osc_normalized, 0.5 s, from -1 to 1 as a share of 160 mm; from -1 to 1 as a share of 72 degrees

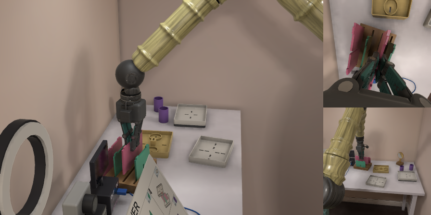R 797 -19 127, 0 0 -100, -100 -2 0, 4. Base. Camera 280 1058 765, 33 -86 -40, -93 -36 0

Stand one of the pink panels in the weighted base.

[-0.036, -0.479, 0.399, 0.001, 0.000, 0.022, 1.00, -0.001, 0.000, -0.001]
